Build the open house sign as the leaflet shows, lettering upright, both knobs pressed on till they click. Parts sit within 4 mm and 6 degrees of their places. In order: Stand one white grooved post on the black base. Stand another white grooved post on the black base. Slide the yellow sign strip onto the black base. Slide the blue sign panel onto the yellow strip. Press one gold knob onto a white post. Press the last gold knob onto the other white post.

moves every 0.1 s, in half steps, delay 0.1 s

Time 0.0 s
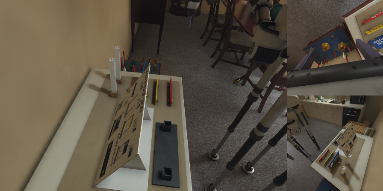C543 R573598511500600500460500408110e661558514

hold
B502501505
B507505518
B513510536
B519515553
B523517564
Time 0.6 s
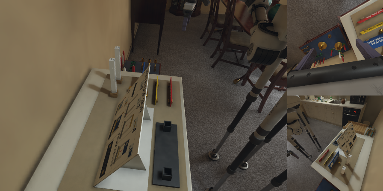C543 R560598498500600500468500405110e647558509

B525519568
B524518565
B521515556
B515511542
B508506523
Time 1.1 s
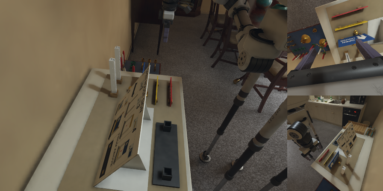C543 R531598464501600500488500401110e614558492

hold
hold
hold
hold
hold
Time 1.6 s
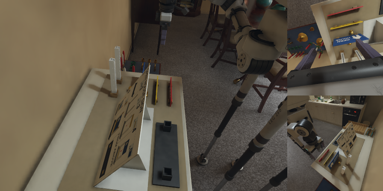C543 R530598462500600500489500401110e613558491

hold
hold
R479500491500500500460
R455500481500500500460
R428502468500500500460
R413502461500500500460
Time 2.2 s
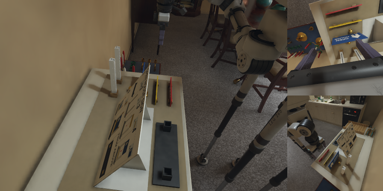C543 R524598460500600500489500401100e604557490

R402502456500500500460
R398500455502500501471
R395500453
R395502453
R396502454
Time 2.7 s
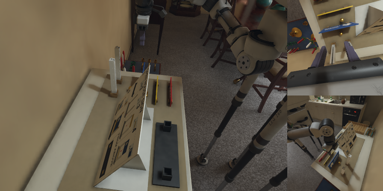C543 R499598449501600500489501401050e578557480

R396502454
R396502454
R402506456499500502500
R424520467
R448536478
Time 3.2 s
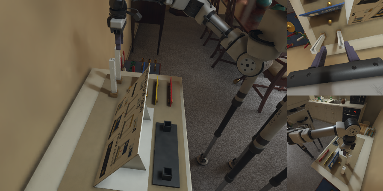C543 R475600437501600500489500401050e556560464

R472540491
R488536497
R497526501e504502505
R500518500e502500504
hold
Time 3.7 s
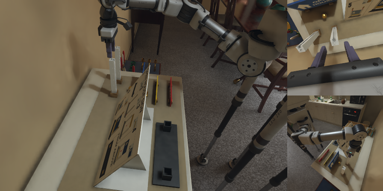C543 R469608436501600500489500401050e554563463

hold
hold
R502516501
R501534503500502500500
R501554503
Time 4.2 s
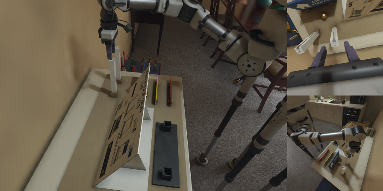C543 R470612436500600500489500401050e554564464

R499560502
R500564500
R500558500
R500550500
R499536502
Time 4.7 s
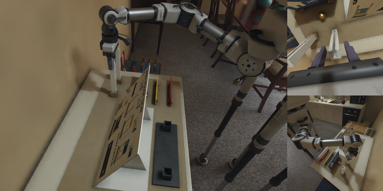C543 R469626436500600500488500401050e554571467

R500520500
hold
hold
R500500500500500500460
R500500500500500500460
R500500500500500500460
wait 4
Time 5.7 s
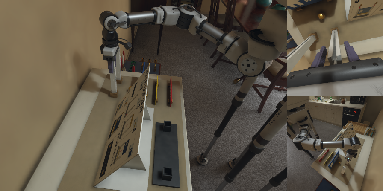C543 R470629436500600500488500401050e554572467

hold
R500500500500500500460
R500500500500500500472
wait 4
R500478500
R500452500
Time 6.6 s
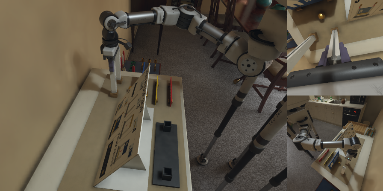C543 R470629436501600500488500401024e554572467

R501422498
R506406499501502498500
R513396499500506500500
R524396499500510500500
R543402499500516500500
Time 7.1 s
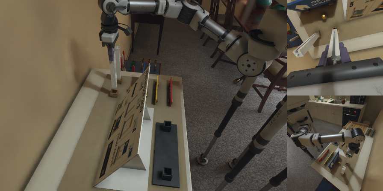C543 R471608436501600500486500401024e556561464

R559410498500522500500
R576426497500530500500
R589444495500536500500
R598466496501540498500e569484545
R599484495501540498500
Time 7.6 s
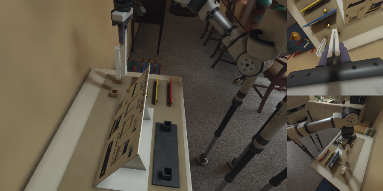C543 R488589435500600501463501407024e570551471

R596498491498540499500e565498542
R592502486498540499500e559506541
R587504480498540499500e549508534
R580508473498540499500
R572510463498540499500e539492513
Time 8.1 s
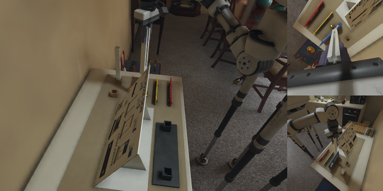C543 R511588432500600501434501425024e585551480

R564512456500540500500e521506511
R556514446500540500500e508504505
R549518439500540500500e494506501
R543520430498540499500e480504494
R536522423498540499500e463512488
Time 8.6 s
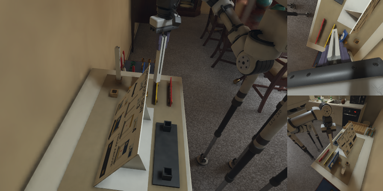C543 R526591419500600501412500452024e586551481

R528524416498540499500e449510479
R524526408500540500500e433516471
R520524403500540500500e423518464
R517526404500540500500e424512456
R517528404498540499500e427510450
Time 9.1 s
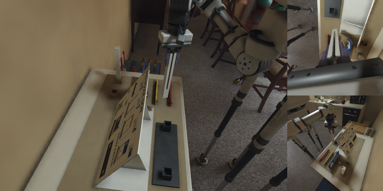C543 R532597396500600501401500484024e570554474

R518530409500538500500e431508448
R513538428500530500500e447508456
R510546452499522502500e459520471
R505544474e467540488
R502536489e475542498
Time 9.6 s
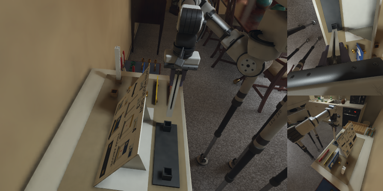C543 R535607378500600501401500510024e557559464

R499528497500502500500
R500518500
hold
hold
hold
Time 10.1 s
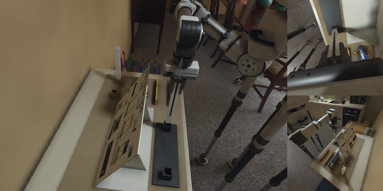C543 R535612378500600501401500512024e556562465

R500508500
R501518498498498499500
R501526498
R500528500
R500532500
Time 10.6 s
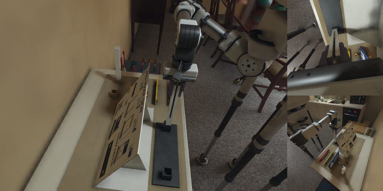C543 R536616378500600500401500511024e555565465

R500538500
R500540500
R500536500
R500526500
R502518501
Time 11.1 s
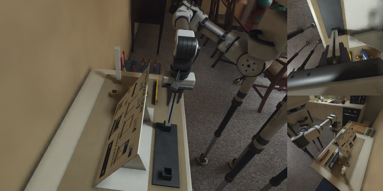C543 R536625378500600500401500511024e554568465

R502510501
hold
R500506500
hold
hold
R500502500
R500500500500500500522
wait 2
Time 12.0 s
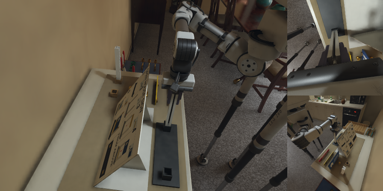C543 R536626377500600500401500511024e554568466

hold
hold
hold
R500496500
R500476500
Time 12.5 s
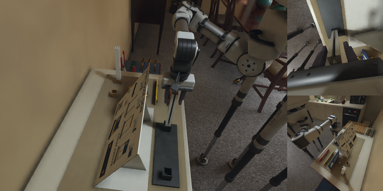C543 R536626378500600500401500511046e554568466

R500450500
R500420500
R499400502500500500504
R491392513
R480400530
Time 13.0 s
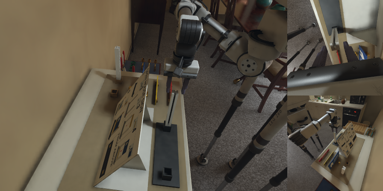C543 R535606378500600500401500511046e557560465

R459428557
R442460579
R431486596
R429500599
R429506599e533512533
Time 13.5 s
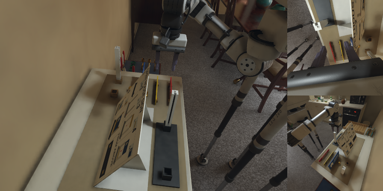C543 R521596398501600500401501511050e564562473

R427506598e536494526
R426504600502502501500e530494520
R429504599
R427506598
R427506598
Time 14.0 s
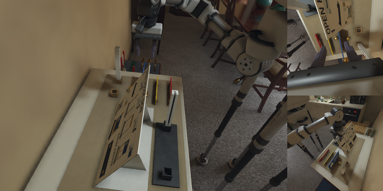C543 R506597420501600500401501512050e569563477

R427506598
R427506598e496494495
R427506598e493484488
R427504598e480490483
R427504598e471502479
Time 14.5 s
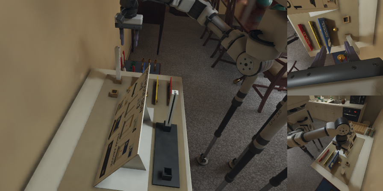C543 R488598445501600500401501512050e568563477

R429510595
R439522580
R455534559
R474540533
R487538513
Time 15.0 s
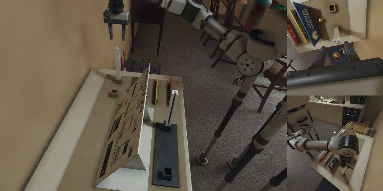C543 R473605465501600500401501512050e560567471

R494530501
R498520499
R501510498
hold
hold
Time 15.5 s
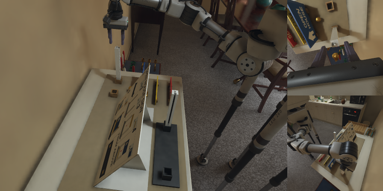C543 R473609465501600500401501512050e560569473

R500516500
R500534500
R501552503
R501558503
R500562500
R499558497
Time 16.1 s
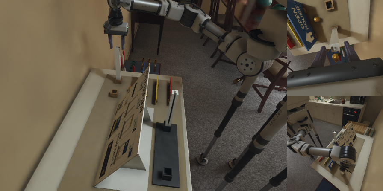C543 R473620466501600500401501512050e561575475

R500548500
R502534501
R500518500
hold
hold
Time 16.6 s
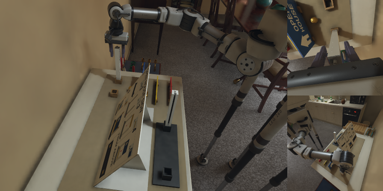C543 R473629465501600500401501512050e561579476

R500500500500500500460
R500500500500500500460
R500500500500500500460
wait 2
R500500500500500500464
hold
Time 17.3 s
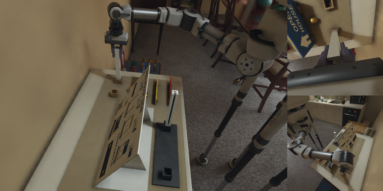C543 R473629465501600500401501512024e561579476

hold
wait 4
R500476500
R502450501
R503418499
R505402496500498500500
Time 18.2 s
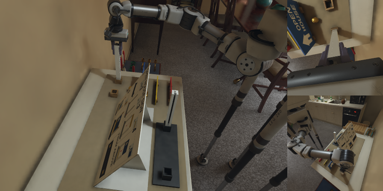C543 R473623465501600500401501512024e561577476

R513392487500494500500
R523394479500492500500
R540402468500488500500
R554412457500482500500
R571430446500476500500
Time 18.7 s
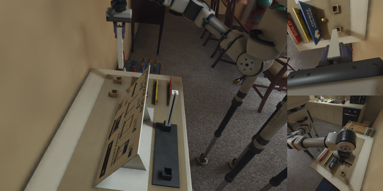C543 R480595459500600500400500503024e565562474

R582448436500474500500
R591470430501472498500
R593484427499470497500
R594496425499470497500
R595500423498470499500
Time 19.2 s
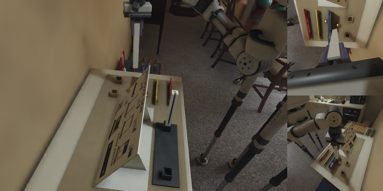C543 R500587444500600501402500481024e575558479

R595504423498468499500
R595506423498468499500
R592508424498468499500
R593510422498470499500
R592512424499470497500
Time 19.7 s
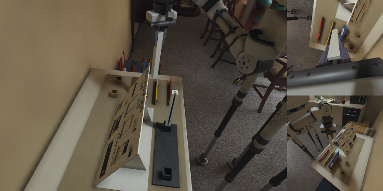C543 R525588423500600501411500453024e584559484

R593516422501468498500
R591520423498468499500
R590524420498468499500
R578526412498468499500
R563526403499466497500e450478463
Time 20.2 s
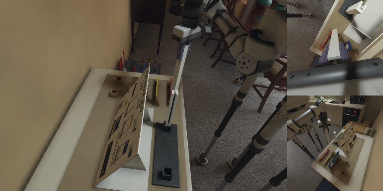C543 R547593404500600501427501431024e581558483

R539524392498466499500e430472443
R520522384498468499500
R501518381498468499500e393494412
R485514380498470499500e386510400
R472514382498470499500e397512395
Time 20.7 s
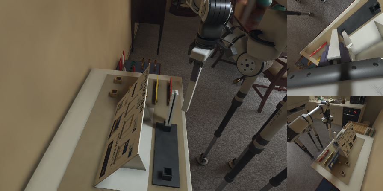C543 R551598376500600501449501414024e559554463

R462512385497472501500
R457510386497474501500
R453508389499476502500
R451508387499476502500
R450508389499476502500
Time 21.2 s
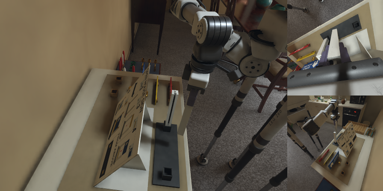C543 R542600351500600501467501405024e545554442

R450508389497476501500
R450512394497476501500
R459524412497480501500
R470538435500486500500
R482542465500492500500
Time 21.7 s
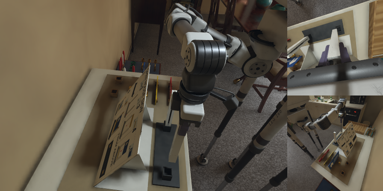C543 R530606325500600501487501401024e536559413

R491538485
R497528498
R499520502
hold
hold
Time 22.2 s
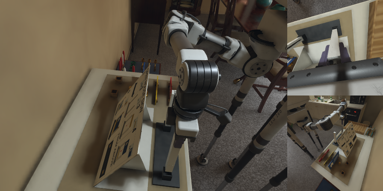C543 R529612323500600501488501401024e534562412

hold
R501508498499500502500
R501518498
R501526498
R500528500
R500534500
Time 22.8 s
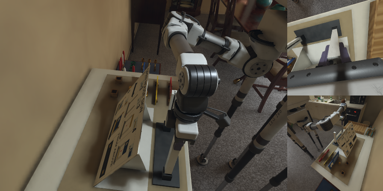C543 R529616323500600500488500401024e534564412

R500538500
R500538500
R500534500
R500526500
R500518500
